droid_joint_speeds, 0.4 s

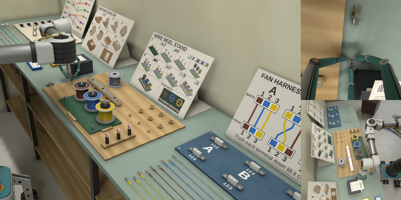R joints 96 7 -96 103 81 -77 17, 530 188 15, 10 14 -99, 16 98 15, 31, tips 0 -21 199, 19 11 200, -20 12 200. Torso joints 269. Base. Camera 295 -1312 747, 37 78 -50, 91 -40 5

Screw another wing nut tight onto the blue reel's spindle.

[0.02, -0.18, 0.01, -0.31, 0.21, -0.20, -0.12, 0.82, 0.000, 0.000, 0.000, 0.000, 0.000, 0.000, 0.002, -0.002, 0.000, 0.000, 0.000, 0.000, 0.000]
